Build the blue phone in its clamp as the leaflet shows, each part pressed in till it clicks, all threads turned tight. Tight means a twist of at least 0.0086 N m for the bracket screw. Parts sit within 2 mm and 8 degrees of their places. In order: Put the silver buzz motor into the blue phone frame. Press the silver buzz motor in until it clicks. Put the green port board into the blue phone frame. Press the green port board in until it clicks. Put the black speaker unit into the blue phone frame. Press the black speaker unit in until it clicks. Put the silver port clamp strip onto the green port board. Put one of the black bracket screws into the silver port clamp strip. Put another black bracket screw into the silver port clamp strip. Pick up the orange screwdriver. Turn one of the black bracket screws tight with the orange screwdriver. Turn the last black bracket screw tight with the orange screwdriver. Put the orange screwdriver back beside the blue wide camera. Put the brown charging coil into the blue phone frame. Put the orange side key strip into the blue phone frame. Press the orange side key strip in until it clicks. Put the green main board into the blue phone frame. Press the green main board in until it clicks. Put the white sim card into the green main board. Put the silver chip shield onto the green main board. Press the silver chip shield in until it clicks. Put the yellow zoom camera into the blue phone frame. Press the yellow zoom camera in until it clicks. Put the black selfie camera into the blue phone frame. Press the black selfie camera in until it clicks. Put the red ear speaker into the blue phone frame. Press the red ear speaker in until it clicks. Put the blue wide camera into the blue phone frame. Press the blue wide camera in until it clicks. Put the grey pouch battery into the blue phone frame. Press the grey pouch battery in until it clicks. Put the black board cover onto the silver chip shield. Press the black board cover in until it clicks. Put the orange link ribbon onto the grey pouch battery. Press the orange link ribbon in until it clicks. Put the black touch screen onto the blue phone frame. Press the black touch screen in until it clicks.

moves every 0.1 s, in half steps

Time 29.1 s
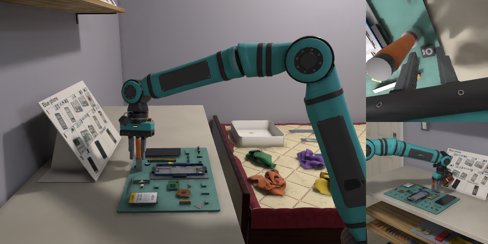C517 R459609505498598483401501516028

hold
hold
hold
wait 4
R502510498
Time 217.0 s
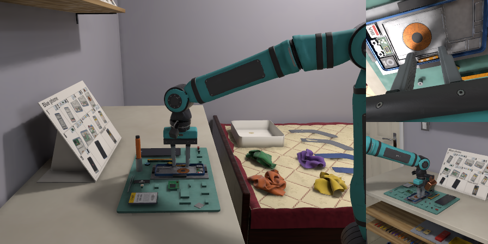C517 R497612499500600500400500500035

hold
hold
hold
R500498500
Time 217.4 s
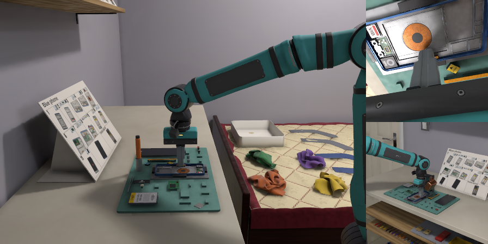C517 R497612498500600500400500500000

R500502500
R500508498
R502510498
R502510498
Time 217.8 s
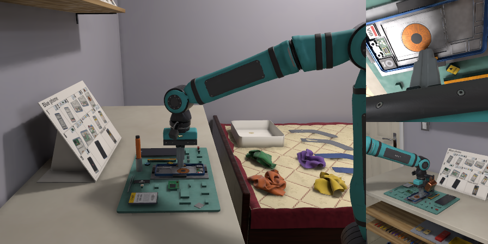C517 R497613499500600500400500500000

R502514498
R502514498
R502514498
hold
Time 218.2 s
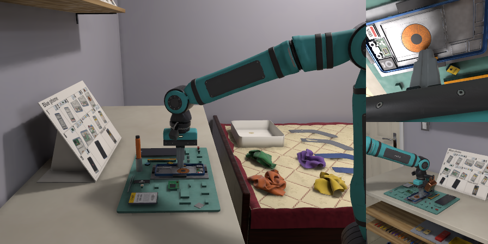C517 R497613498500600500400500500000

hold
R502500498
R502486498
R502478498
R502472494
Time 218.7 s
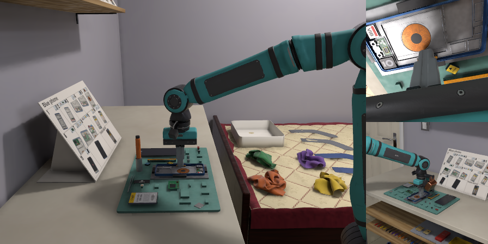C517 R497612498500600500400500500000

R500478478
R496484456500500500540
R490486426500498500540
R486488402500498500537
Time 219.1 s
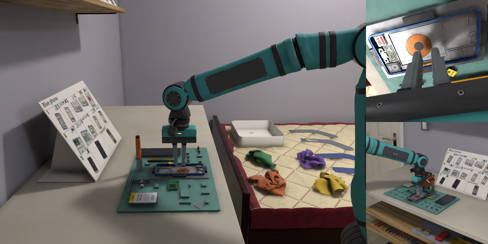C517 R496609492500600500400500500025

R482492386
R483498384
R485502400
R489502422
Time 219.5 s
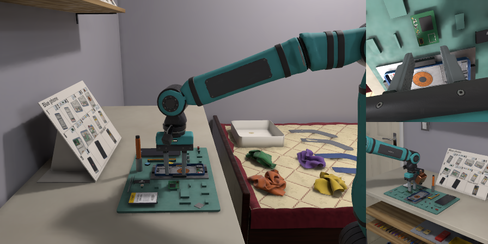C517 R493608473501600501400501499041

R494502454
R498500480
hold
hold
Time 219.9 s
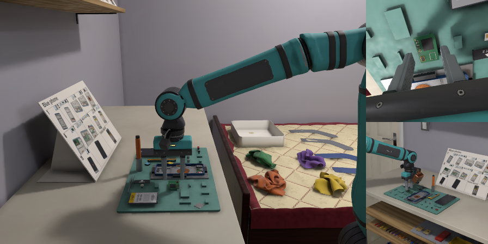C517 R492609467500600500400500499041

hold
hold
R502510500
R502524500
R502530500
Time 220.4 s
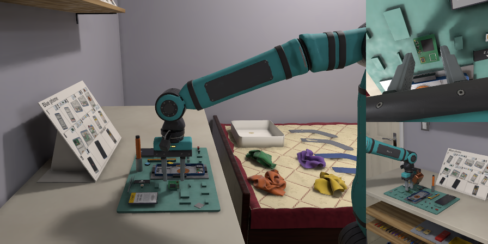C517 R492611467500600500400500499041

R502526500
R502516500
R502506500
hold
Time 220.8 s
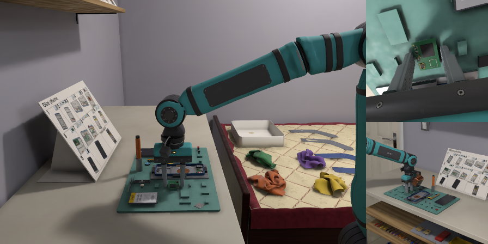C517 R492614467501600500400501499041

hold
R502498500500500502491
hold
hold
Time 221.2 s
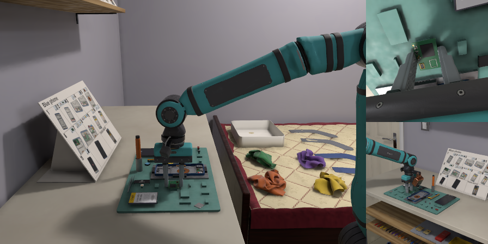C517 R492615467500600500400500499033

hold
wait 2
R500486500
R500476500
R502470500
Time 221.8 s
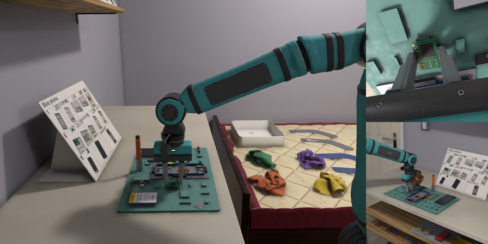C517 R492612468500600500400500499033

R502474502
R496480520
R486484544
R471488580
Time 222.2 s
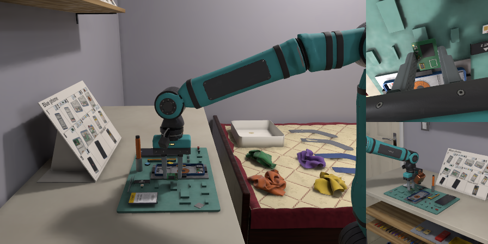C517 R490609472500600500400500499033

R463492602
R465498600
R473504580
R486502548
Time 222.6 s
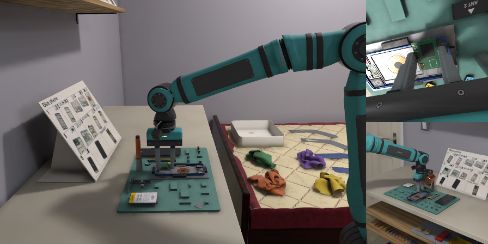C517 R484609488500600499400500499033

hold
hold
hold
hold
R502508500
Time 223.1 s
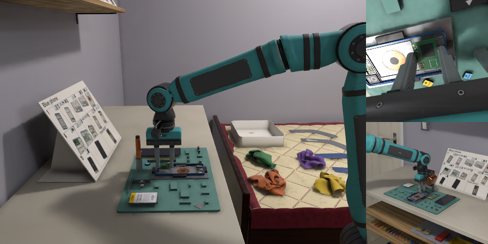C517 R484609490500600500400500499033

R502518500500502500500
R502520500
R502516498
hold
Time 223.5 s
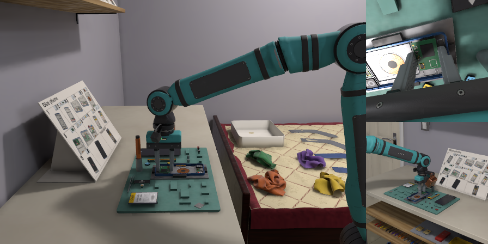C517 R484612490500600500400500500033

R502502498500500500504
hold
hold
R502494500
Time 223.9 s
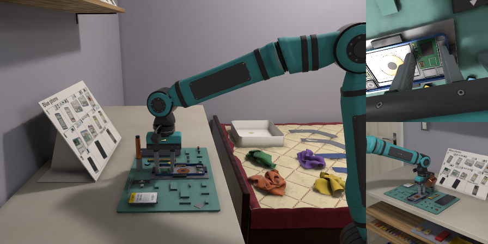C517 R484613490500600500400500500037

R502492500
hold
hold
R502498498502500500463
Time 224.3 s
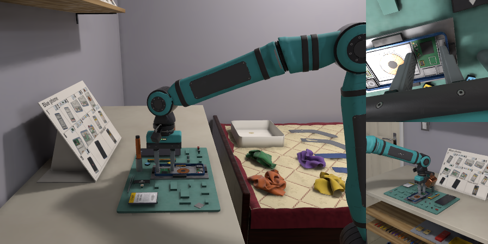C517 R484612490500600500400500500037

hold
hold
hold
hold
R500498496
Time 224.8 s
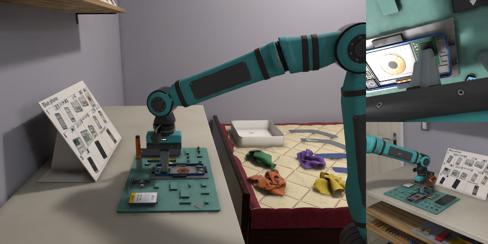C517 R484612490500600500400500500000

R500498494
R500502494
R500506496
R500510498
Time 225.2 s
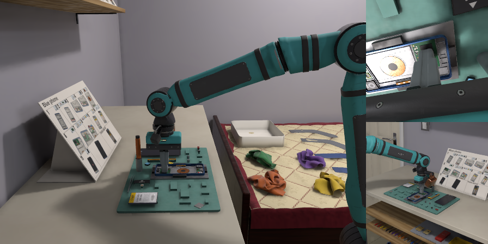C517 R484613489500600500400500500000

R500512500
R502516500
R502518500
R502518500
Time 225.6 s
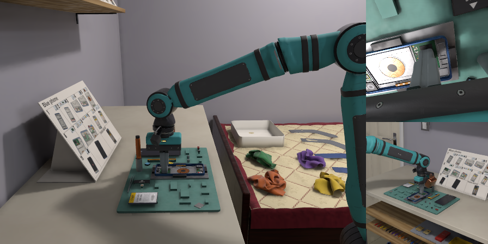C517 R484613489500600500400500500000

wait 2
R502500498
R502484498
R502474498
R502470496
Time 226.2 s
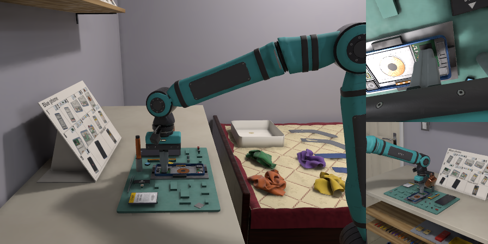C517 R484612489500600500400500500000

R506476478
R508484452500500500516
R504486418
R490488396
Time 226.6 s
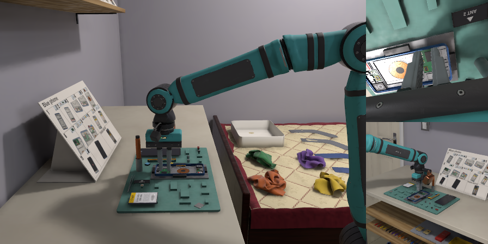C517 R484609482500600500400500500016

R456492400498498500500
R422498420
R412502456
R422504481
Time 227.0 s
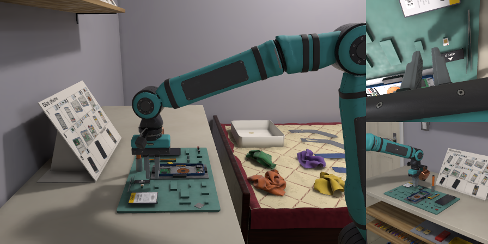C517 R474608468500600500400500499016

R454500496
hold
hold
hold
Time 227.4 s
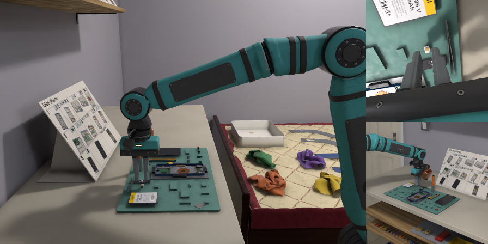C517 R468609467500600500400500499016

hold
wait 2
R502498502
hold
hold
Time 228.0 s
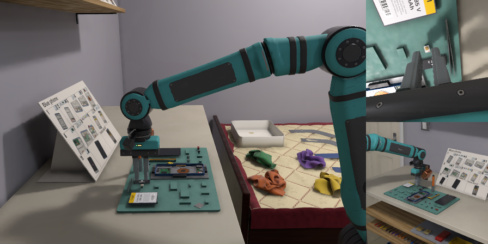C517 R468609467500600500400500499016

hold
R502510500
R502524500
R502532500
R500528500
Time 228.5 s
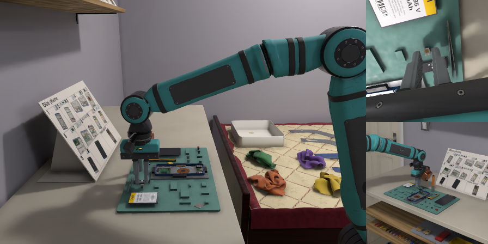C517 R468612467500600500400500499016

R502516500
hold
hold
hold
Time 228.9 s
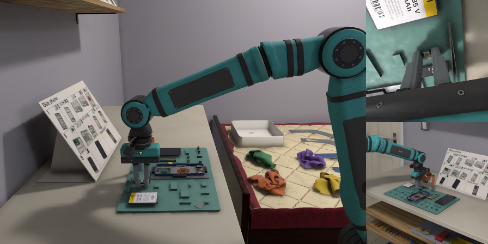C517 R468615467500600500400500499016

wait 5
R502498498502500500497
R502498498502500500496
hold
R500496500500500500497
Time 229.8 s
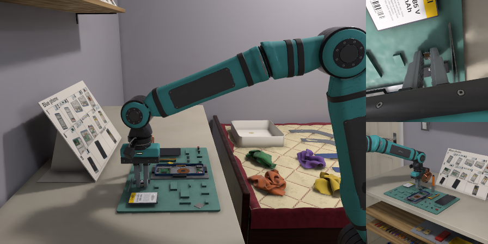C517 R468615467500600500400500499012

hold
R502496500500500500497
R502498500
hold
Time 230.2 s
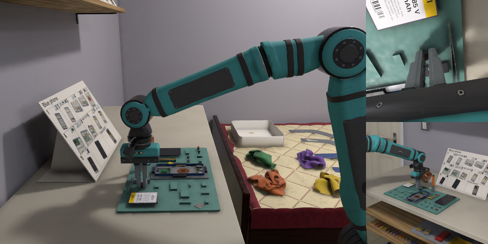C517 R468614467500600500400500499007

hold
hold
R502486500
R502476500
R502470500500500502500
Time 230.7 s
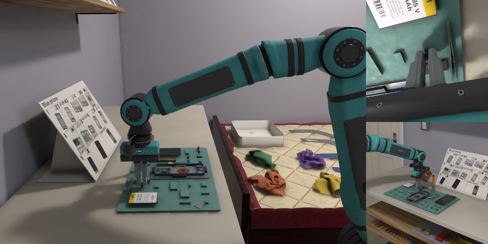C517 R468612467500600500400500499007

R506474498
R522480494
R546486492
R578488499
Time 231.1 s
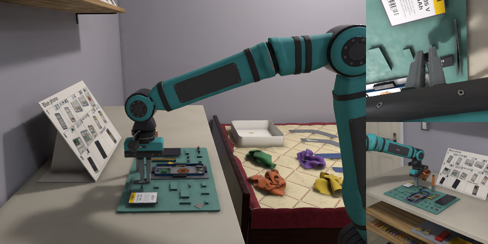C517 R472609466500600500400500499007

R598488513
R588492547
R561494581
R523500606
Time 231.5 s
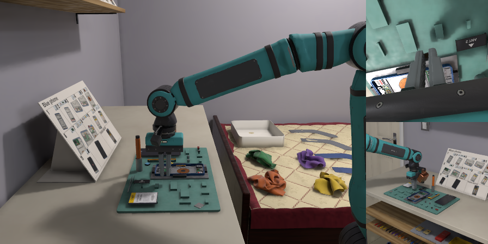C517 R486608475499600500400499499007

R495502614
R481504600
R477502576
R486500544
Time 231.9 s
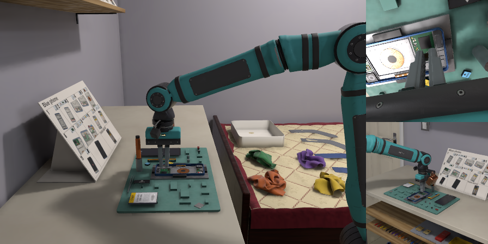C517 R483609492500600500400500499007

hold
R500498504
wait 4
R500498498
hold
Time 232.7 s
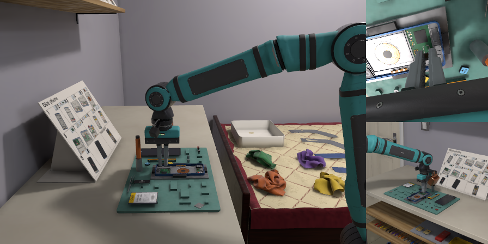C517 R482609493500600500400500499007

hold
R502498498
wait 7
R502508498
R502518498
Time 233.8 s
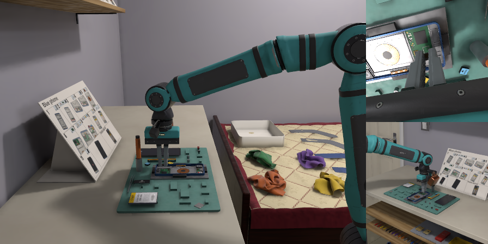C517 R482610493500600500400500499007

R502520498
R502514498
R500506498500500500500
R500502498500500500504
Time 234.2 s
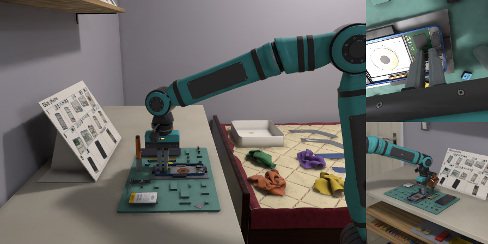C517 R482613493500600500400500499007

R500498500
R502496500
hold
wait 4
R502492498
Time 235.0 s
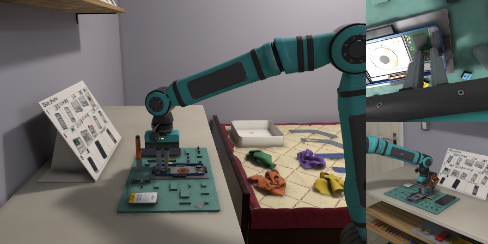C517 R482613493500600500400500499011

R502484498
R502478498
R504478496
R512482480500508500500
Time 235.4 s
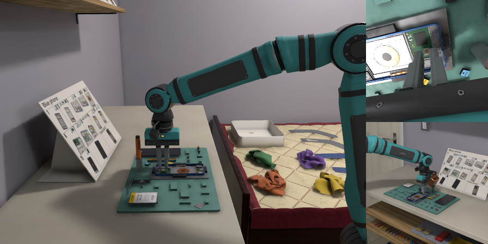C517 R482610493500600500400500499011

R524488456500516500516
R542490424500530500500
R555490400500538500500
R565490385500544500500
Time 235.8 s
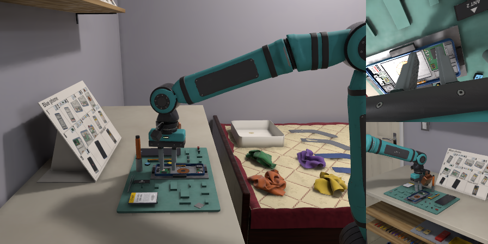C517 R487609485500600500401500511027

R568492381498546500500
R567494382498548500500
R566496381498548501500
R567500380499546498500
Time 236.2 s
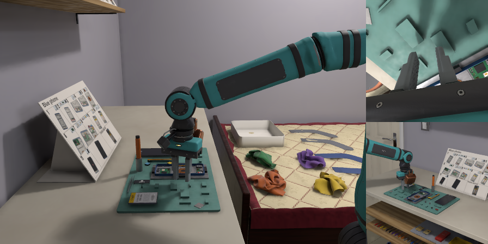C517 R500608461499600501409499541027

R565502383499544498500
R558502401497538499500
R544502423497530499500
R527500456497518500500
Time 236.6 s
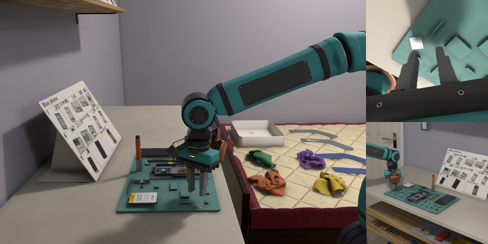C517 R510608444500600501421499562027

hold
hold
hold
hold
hold
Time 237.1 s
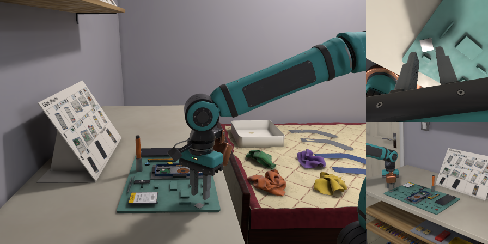C517 R511609441500600500424500565027

R503512500
R503526500500502500500
R501534502
R501530502
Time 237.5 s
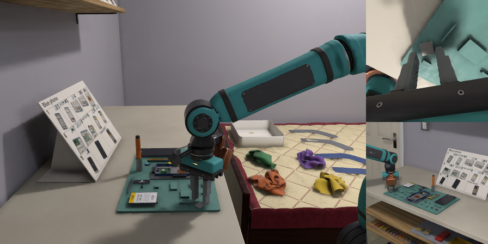C517 R511612441500600500424500565027

R501522502
R503514500
hold
hold
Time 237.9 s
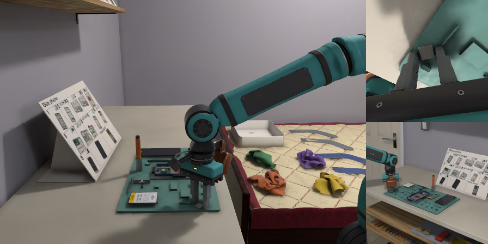C517 R511616441500600500424500565027

hold
R500498500500500500491
hold
hold
hold
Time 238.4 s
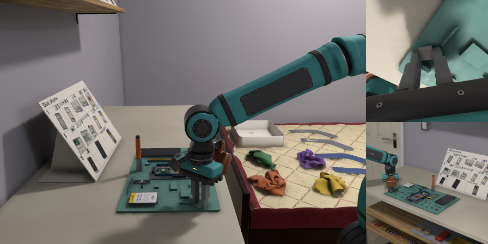C517 R511616441500600500424500565020

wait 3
R503498500
hold
hold
R501494502
R501490502
R503480500
